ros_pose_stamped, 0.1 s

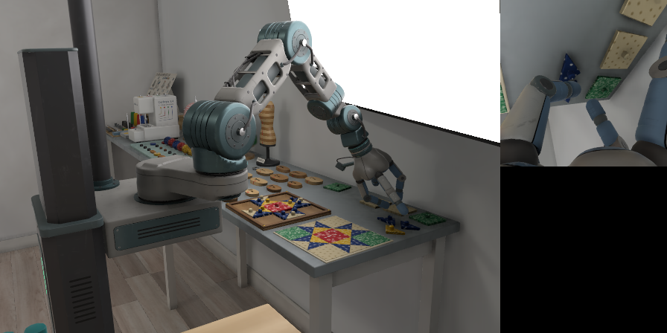R 649 -122 66, 45 -24 -86, 76 -41 51, 18, tips 0 -18 158, 124 0 139, 0 18 158, -124 0 139. Base. Camera -245 -963 465, 46 85 -24, 87 -48 -3
pose: {position: {x: 0.6489, y: -0.1216, z: 0.0664}, orientation: {x: 0.828, y: 0.494, z: 0.138, w: 0.226}}
gripper: {position: 0.0176}
thumb: {thumb_x: 0.0000, thumb_y: -0.0183, thumb_z: 0.1576}
index: {index_x: 0.1236, index_y: 0.0000, index_z: 0.1386}
middle: {middle_x: 0.0000, middle_y: 0.0183, middle_z: 0.1577}
ring: {ring_x: -0.1236, ring_y: 0.0000, ring_z: 0.1385}
base: {forward: 0.0000, left: 0.0000, turn_left: 0.000}

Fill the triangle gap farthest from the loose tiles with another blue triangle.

pose: {position: {x: 0.6587, y: -0.1302, z: 0.0518}, orientation: {x: 0.828, y: 0.494, z: 0.138, w: 0.226}}
gripper: {position: 0.0175}
thumb: {thumb_x: 0.0000, thumb_y: -0.0182, thumb_z: 0.1575}
index: {index_x: 0.1238, index_y: 0.0000, index_z: 0.1382}
middle: {middle_x: 0.0000, middle_y: 0.0184, middle_z: 0.1577}
ring: {ring_x: -0.1232, ring_y: 0.0000, ring_z: 0.1387}
base: {forward: 0.0001, left: 0.0000, turn_left: 0.000}
